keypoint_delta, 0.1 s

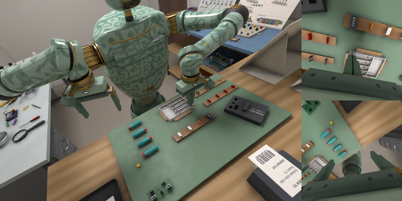R -240 334 337, -1 100 1, -99 0 -12, 110. L 85 475 460, -1 100 0, -88 -1 -48, 2. Base. Camera 533, -14 68 72, 98 20 0

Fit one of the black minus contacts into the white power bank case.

R500500500 L500504500505499504497499499
